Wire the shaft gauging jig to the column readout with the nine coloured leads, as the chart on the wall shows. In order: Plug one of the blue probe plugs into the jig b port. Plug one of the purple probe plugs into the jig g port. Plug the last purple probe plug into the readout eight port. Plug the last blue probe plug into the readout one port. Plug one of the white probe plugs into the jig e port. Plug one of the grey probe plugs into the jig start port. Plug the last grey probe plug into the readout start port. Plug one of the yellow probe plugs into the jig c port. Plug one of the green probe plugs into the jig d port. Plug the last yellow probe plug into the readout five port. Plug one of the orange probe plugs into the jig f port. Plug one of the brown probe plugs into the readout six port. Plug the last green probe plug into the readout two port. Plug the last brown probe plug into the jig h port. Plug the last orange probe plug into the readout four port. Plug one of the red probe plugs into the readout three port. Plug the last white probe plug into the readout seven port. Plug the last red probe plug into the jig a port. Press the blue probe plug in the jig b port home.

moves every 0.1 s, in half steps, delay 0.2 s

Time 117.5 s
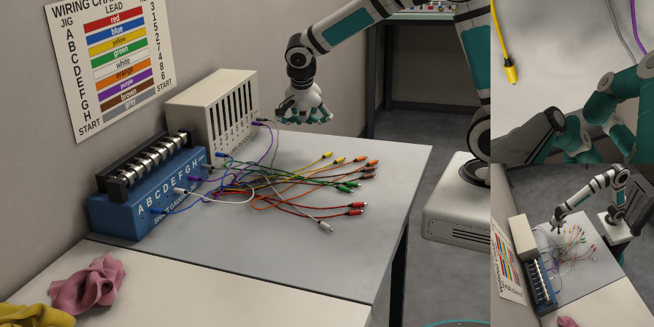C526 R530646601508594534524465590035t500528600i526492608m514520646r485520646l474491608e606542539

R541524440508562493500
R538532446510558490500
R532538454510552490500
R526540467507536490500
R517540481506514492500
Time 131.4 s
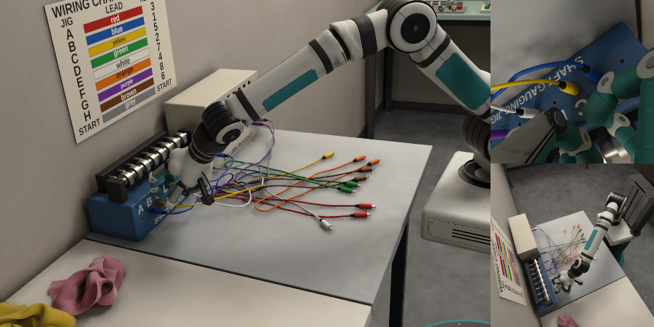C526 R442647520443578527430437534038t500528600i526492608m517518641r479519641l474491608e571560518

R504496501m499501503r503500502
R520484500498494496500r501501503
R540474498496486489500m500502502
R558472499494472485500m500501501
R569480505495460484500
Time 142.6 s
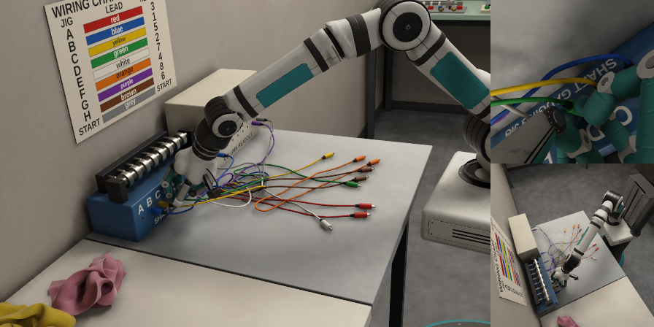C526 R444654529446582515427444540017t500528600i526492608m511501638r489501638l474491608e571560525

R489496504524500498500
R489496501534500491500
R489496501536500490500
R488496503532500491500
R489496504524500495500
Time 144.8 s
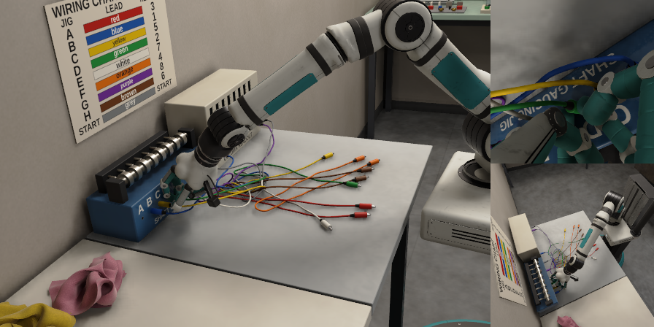C526 R443654529443578526429437532020t500528600i526492608m512505639r488505639l474491608e571560522

Rm504509505r495510506
Rm502505504r498505505
Rm499501503r501502503
Rm497499502r503502503
Rm495498502r503503503
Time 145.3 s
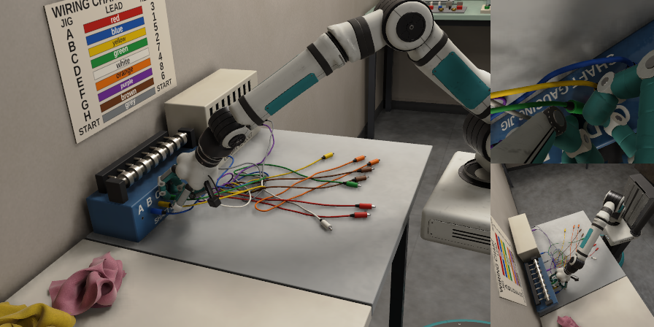C526 R444654529443578526429437532034t500528600i526492608m516518643r485517644l474491608e571560522

Rm495499502r503505503
Rm499501502r500508504
Rm503502501r498511503
R503496500m505503500r496512502
R506488499m504502500r496510500
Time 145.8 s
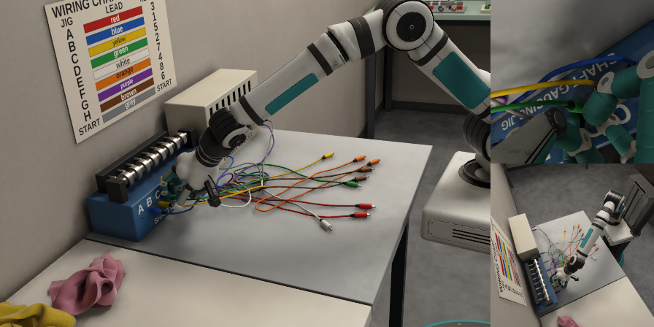C526 R444654529443578527430437532031t500528600i526492608m511518646r487518647l474491608e571560522

R508476499r496508499
R512464497r496507499
R515458494r497503499
R511470496m499500500r500497500
R506488499r502494501
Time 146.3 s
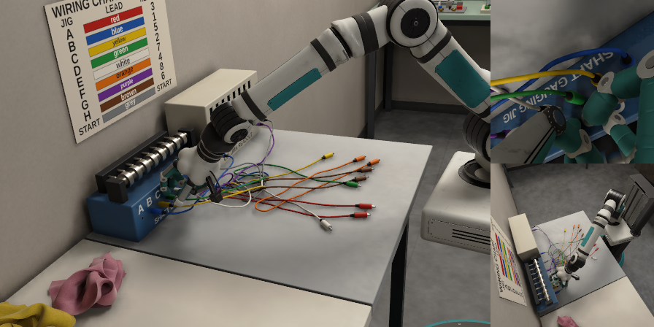C526 R445650528442577526430437532039t500528600i526492608m516520646r483525646l474491608e573558522

Rr503494501
Rr503496501
R506494502500502500500
R520484503498508496500
R538472506496518492500
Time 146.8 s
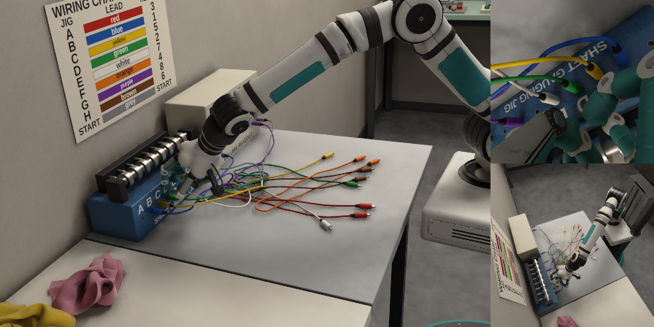C526 R446647528443578526429437532036t500528600i526492608m515520646r485521647l474491608e575556522

R558472519493534490500
R571482532491548488500
R577490541491556488500
R578494547490558490500
R578498552492558491500
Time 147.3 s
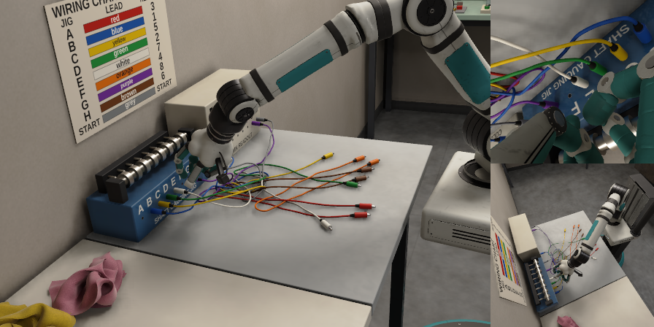C526 R458642532456583534435444552035t500528600i526492608m515520646r485520647l474491608e580553522

R580500556492558494500
R582504558494556495500
R581504559495556496500
R581506559495556496500
R581508562496554499500
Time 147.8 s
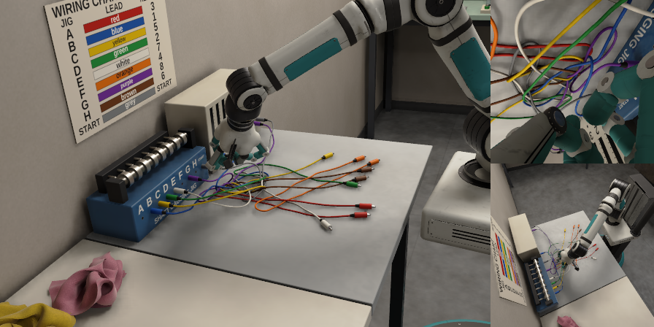C526 R482643547485588544472453584035t500528600i526492608m515520646r485520647l474491608e587549526

R580508564497554500500
R580510564498554499500
R579512565500554497500
R579514565501554498500
R579514565503552500500
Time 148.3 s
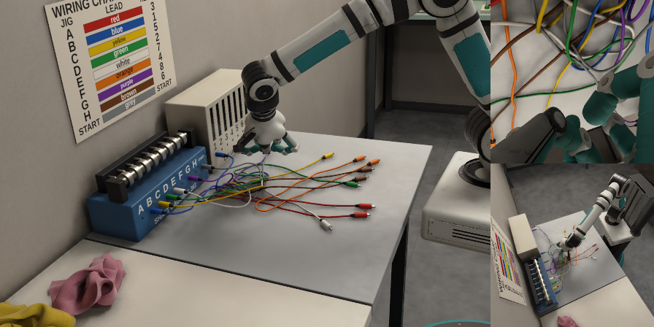C526 R504646564508590543517456588035t500528600i526492608m515520646r485520647l474491608e592546531

R579516565504552498500
R577520564502552497500
R573526563502552497500
R569532558504546495500
R558536549506538495500
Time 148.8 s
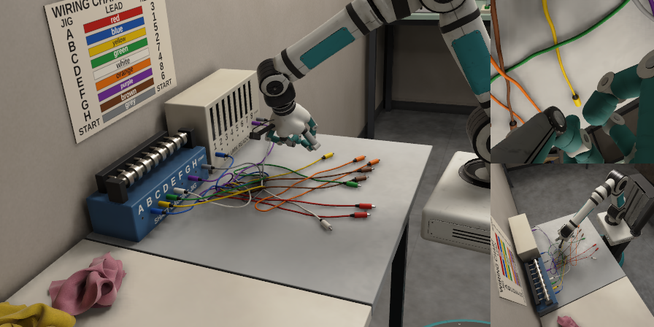C526 R525651581529589535557454568035t500528600i526492608m515520646r485520647l474491608e594546538

R539536532505522496500
R523532515502506497500
R511518506501500498500
hold
R502500501
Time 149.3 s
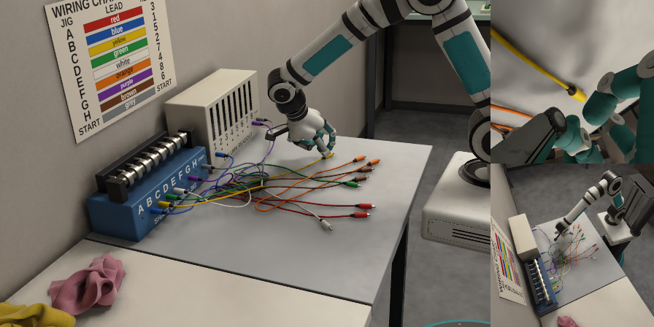C526 R537660590540587530569450552035t500528600i526492608m515520646r485520647l474491608e591548542

hold
R503500500
R501508498500502500500
R501518498500504500500
R500522500
R502518501
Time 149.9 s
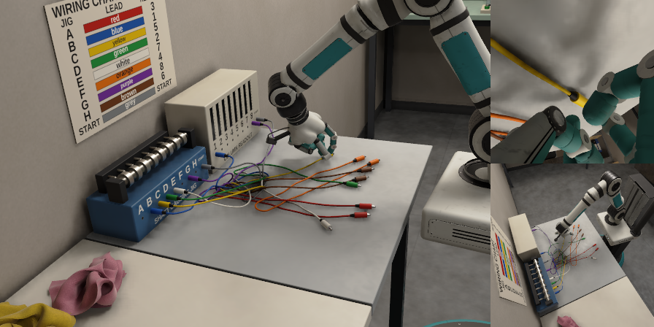C526 R537662590541586530570450551035t500528600i526492608m515520646r485520647l474491608e590549542

R503510500
hold
hold
hold
Rm495494500r505494500
Rm490487492r510486492
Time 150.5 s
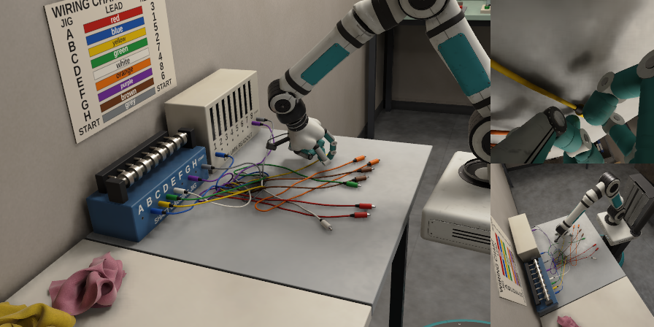C526 R537665590541586530570450551035t500528600i526492608m515520646r485520647l474491608e588550543

Rm490487491
Rm490487491r510487491
Rm487490490r513490490
Rm484493490r516493490
Rm483495490r518495490
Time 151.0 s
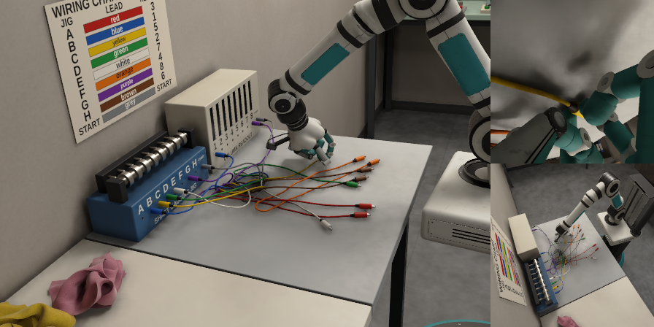C526 R537665590541586530570450551020t500528600i526492608m511507641r489506642l474491608e588550543

Rm483497491r518497491
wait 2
R502476501499498502500
R498450503498494503500
R492428504495478506500
R486422505494462508500
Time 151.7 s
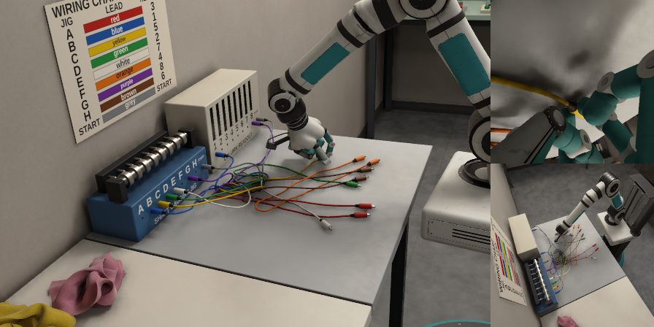C526 R536662590540587530570450552019t500528600i526492608m511506640r489505641l474491608e591548542

R481426505494452505500
R477438507495448504500
R474448511495448504500
R475456513495448504500
R473464515496446502500
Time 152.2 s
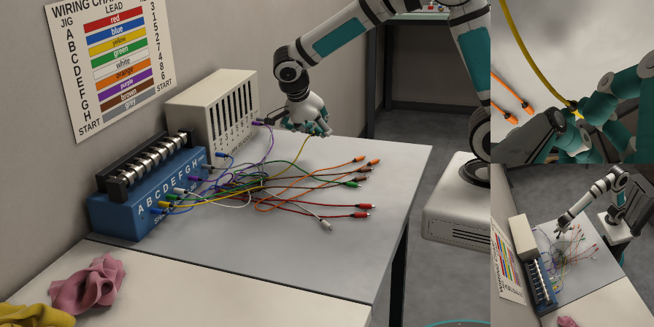C526 R530644592522590537546457578019t500528600i526492608m511506640r489505641l474491608e604542537

R471470515496446502500
R469476517497446500500
R468482519499446502500
R468488519500444500500
R467492520500444500500
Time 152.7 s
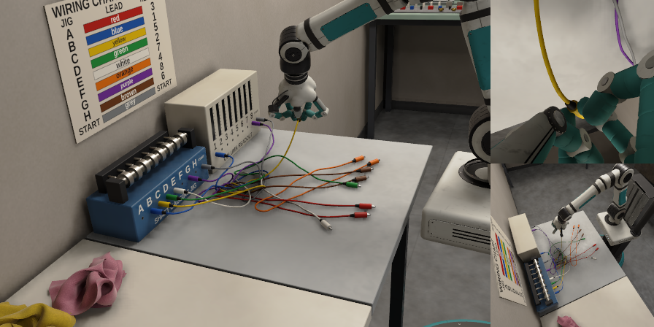C526 R521636596501592540502460592019t500528600i526492608m511506641r489505641l474491608e609541536

R466500522502446501500
R467506523503446502500
R467510523505446504500
R466516524505446504500
R465522526504446505500
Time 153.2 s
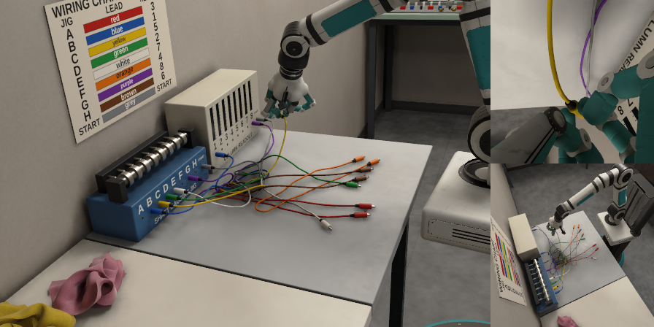C526 R512636601483591537461460583019t500528600i526492608m511506641r489505641l474491608e608541537

R465528526505446506500
R463534525507448508500
R463538525506452509500
R464544528506460509500
R463546525506468509500
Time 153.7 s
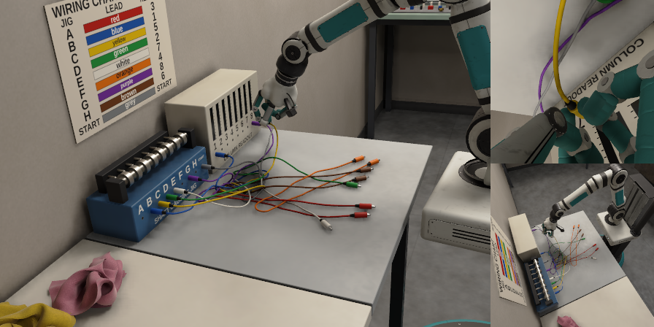C526 R499644608461588526426453549019t500528600i526492608m511506641r489505641l474491608e601544545

R468542519504480508500
R475530513502492507500
R487514507
hold
R503498500
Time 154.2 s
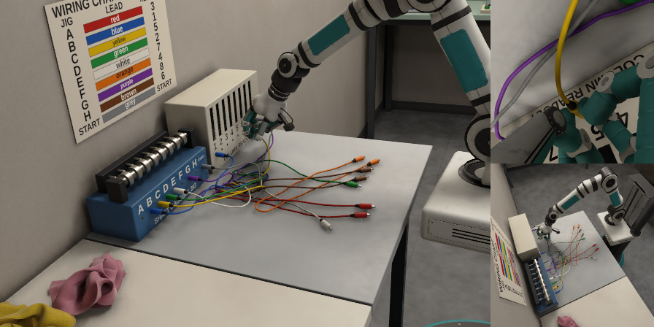C526 R490655613451585520421447532019t500528600i526492608m511506641r489505641l474491608e593549552

hold
hold
R499498502498496499500
R495498504497492498500
R494498505498492499500
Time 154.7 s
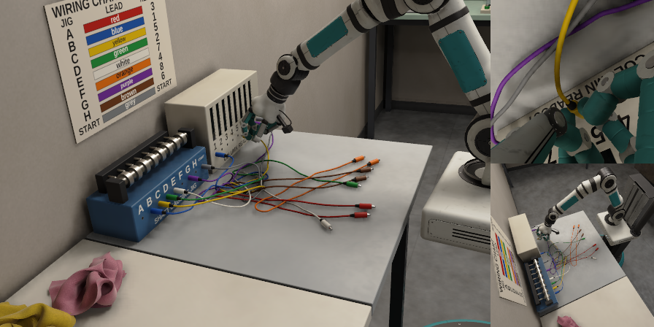C526 R490655613451585519421447531019t500528600i526492608m511506641r489505641l474491608e593549552

R495498504
R495496504
R495496504
R494498505495502506500
R491496508488506516500
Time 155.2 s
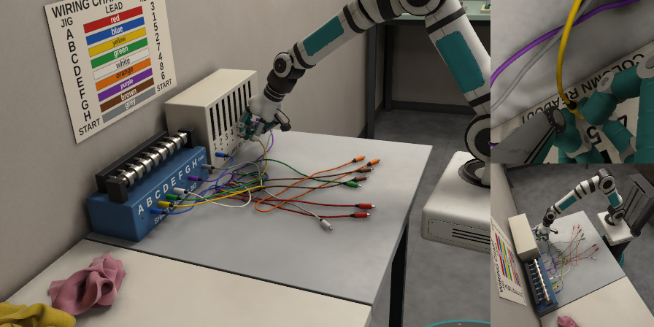C526 R488655614451585517420448529018t500528600i526492608m511506640r489504640l474491608e592551553

R490496510485506523500
R487498510486504525500
R487498510502502514500
R490496507522500501500
R490494503530500493500
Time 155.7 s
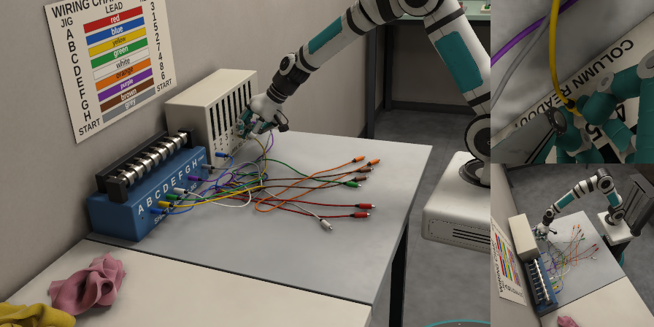C526 R485655616439578512429439536017t500528600i526492608m513501637r491499637l474491608e592552556

R490496503529502492500
R490496503526502492500
R491496506522500494500
R491496506521500496500
hold
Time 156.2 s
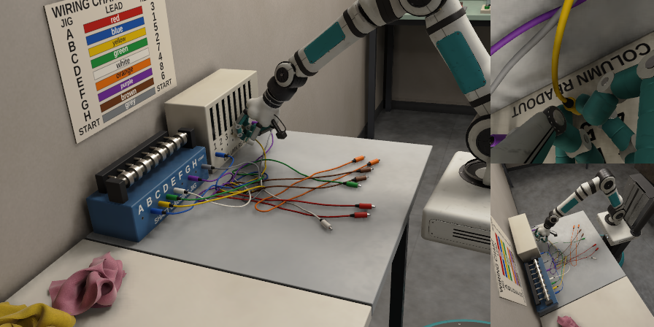C526 R484655616445578530424438521017t500528600i526492608m513500636r491496635l474491608e591550551

R491494506499500504500
R491496508490500507500
R491496511486500509500
R490496510481500511500
R491496508481500511500
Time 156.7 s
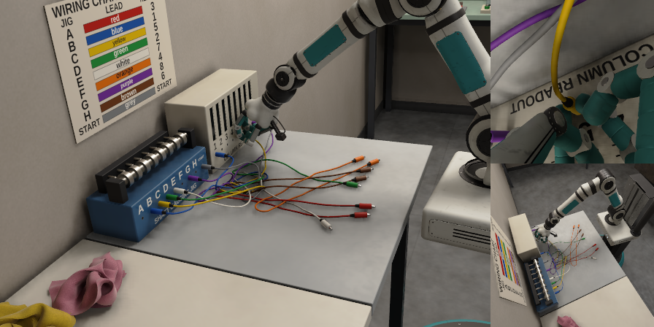C526 R483655616443577529426437522017t500528600i526492608m513499636r491496635l474491608e591551552

hold
R496496505
R510496497
R519496495
R516496495
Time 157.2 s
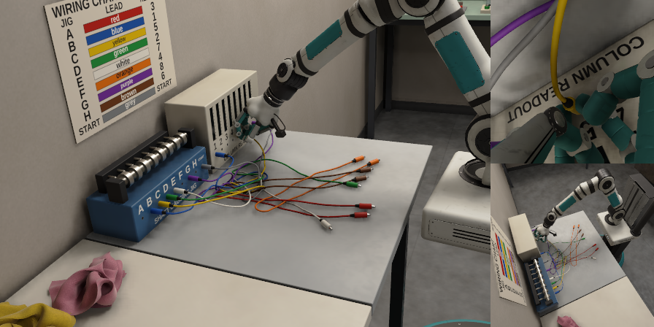C526 R484655616440577523428436527017t500528600i526492608m512501638r491498636l474491608e592551553

hold
R506496499
hold
Rm505506500r495506500
Rm503508500r497508500
Rm502509500r499509500
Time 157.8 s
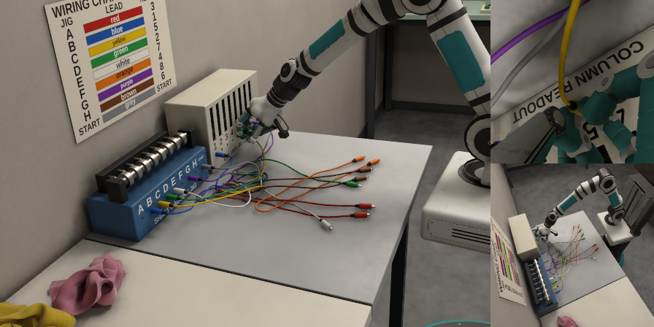C526 R485655615440577523428436527019t500528600i526492608m512506640r490503639l474491608e593550553

Rm502509500r498510501
Rm503509504r495512506
Rm501505504r496508506
Rm498501503r499504504
Rm498500503r501503503
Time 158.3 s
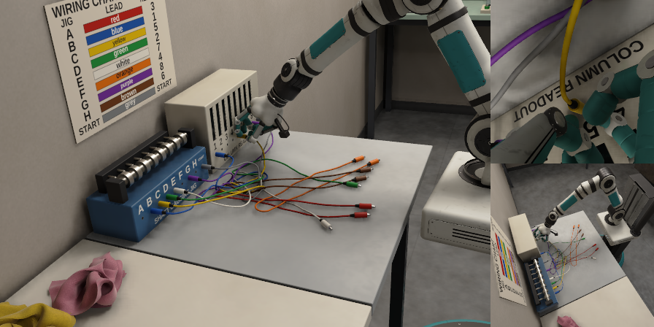C526 R486655615440576523429436527034t500528600i526492608m516519643r486517643l474491608e593550553

Rm499500502r502503503
Rr503504503
Rr502506503
Rr500508504
Rr498510503
R503492500498502499500r496511502
R512476494496504495500r496509500
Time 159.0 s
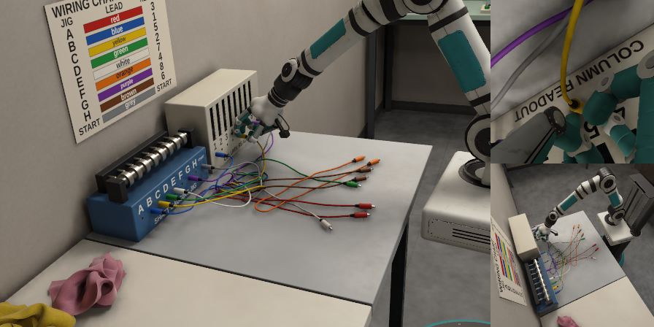C526 R486655615440576523429435527034t500528600i526492608m515520646r487519647l474491608e593550552

R521462489496508489500r495506499
R528466486494518485500r495502498
R529476485493524487500m500500501r500495499
R529480485494528488500r503494500
R533482483493530487500
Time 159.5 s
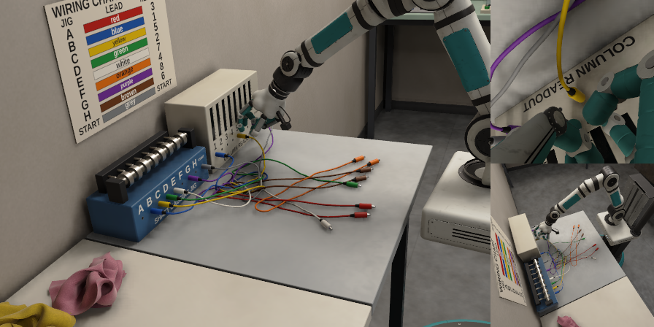C526 R490648613448582525427442537040t500528600i526492608m515520646r482526646l474491608e598546548

R540484478490538487500
R548486474490548487500
R553488470488554486500
R557490468487558487500
R561494466486560492500
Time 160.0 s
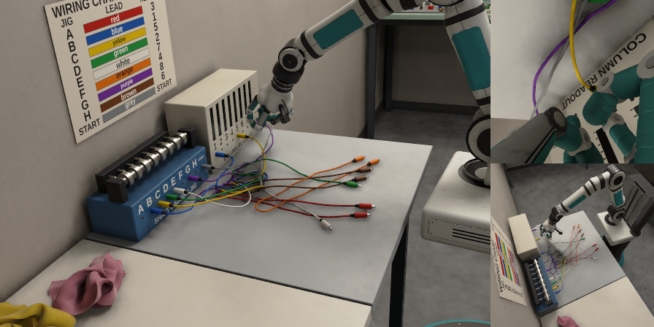C526 R500645608466588532437453562035t500528600i526492608m515520647r485520647l474491608e601544543

R564498466488560496500
R566502467490560497500
R564504469492560497500
R564506469494560498500
R564506469496562499500
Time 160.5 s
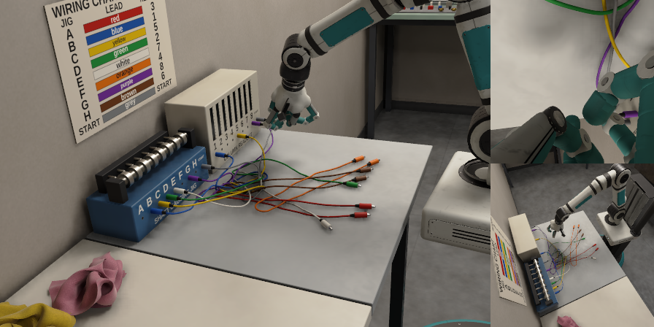C526 R519644598493594534483465592035t500528600i526492608m515520647r485520647l474491608e607542538

R566508473498562499500
R566510473501560498500
R566514473505560496500
R565516474506560495500
R561520476509560494500
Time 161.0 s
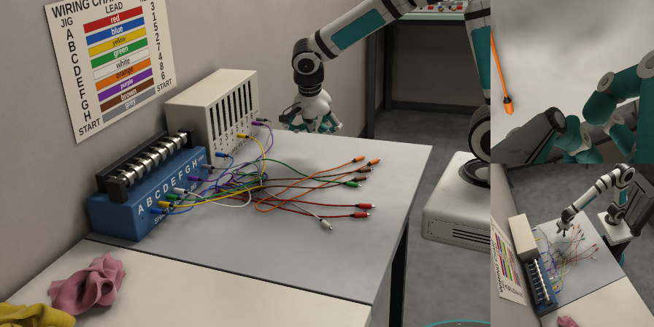C526 R534647590510594532531467589035t500528600i526492608m515520647r485520647l474491608e611540535

R561524479509560492500
R556530483509554489500
R548536484510546487500
R534538488509528489500
R520538493506510492500
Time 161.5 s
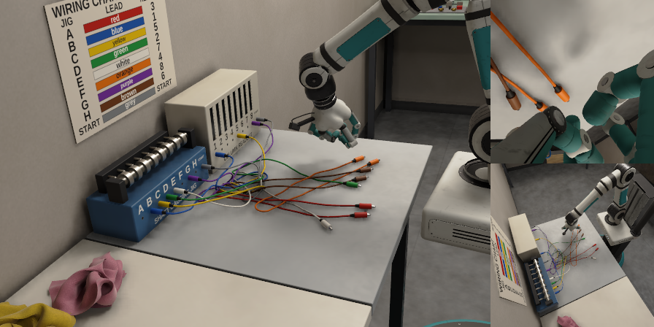C526 R553654583535590527572456554035t500528600i526492608m515520647r485520647l474491608e608541536

R510524497504502495500
R503508500
hold
hold
R502510501497502500500
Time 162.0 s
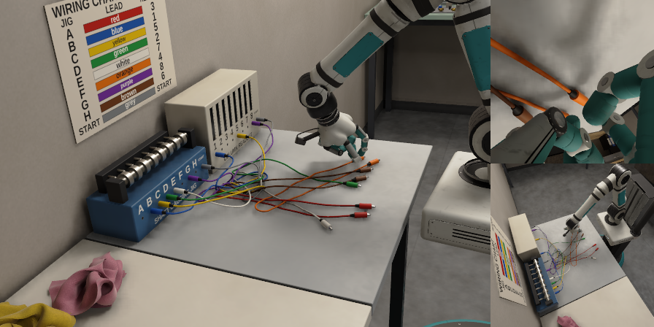C526 R556661582543586527573449545035t500528600i526492608m515520647r485520647l474491608e604542537

R502520501497504500500
R502522501
R502516501
R502508501
hold
